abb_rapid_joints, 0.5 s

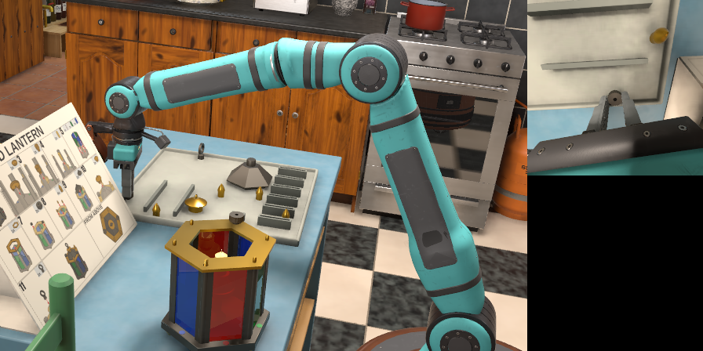R joints 29 22 88 0 69 -17, 763 -382 34, 0 0 -100, 19 98 0, 24. Camera 789 1118 731, -21 -89 -39, -98 19 8
MoveAbsJ [28.6,22.2,88.4,0.0,69.2,-17.4], vmax, fine, tool0;
g_MoveTo 23.6;

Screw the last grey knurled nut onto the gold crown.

MoveAbsJ [28.5,20.3,80.8,0.0,78.7,-17.4], vmax, fine, tool0;
g_MoveTo 0.0;
